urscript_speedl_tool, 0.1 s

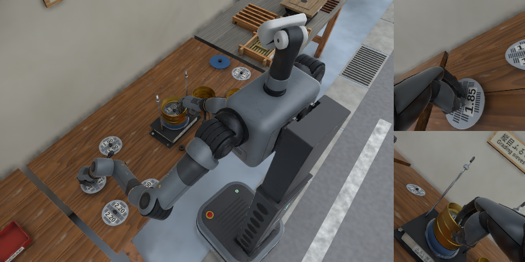R -59 1108 898, -34 92 21, -81 -40 43, 22, tips 17 27 124, 25 66 125, 6 66 124, -14 66 121. L -475 1229 594, 0 100 1, 98 0 -20, 8, tips 16 -35 123, 24 -58 125, 6 -61 125, -13 -53 121. Base. Camera 1274, 0 82 58, 100 0 0

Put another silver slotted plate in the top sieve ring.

speedl(in_tool([-0.053, -0.049, -0.111, 0.01, -0.07, 0.16]), a=5) # right
rq_move(196) # right
set_thumb([0.000, 0.000, 0.000]) # right
set_index([0.000, 0.000, 0.000]) # right
set_middle([0.000, 0.000, 0.000]) # right
set_ring([0.000, 0.000, 0.000]) # right
speedl(in_tool([0.138, 0.156, -0.070, 0.00, 0.00, 0.00]), a=5) # left
rq_move(255) # left
set_thumb([0.000, 0.000, 0.000]) # left
set_index([0.000, 0.000, 0.000]) # left
set_middle([0.000, 0.000, 0.000]) # left
set_ring([0.000, 0.000, 0.000]) # left
set_base([0.000, 0.000, 0.00])
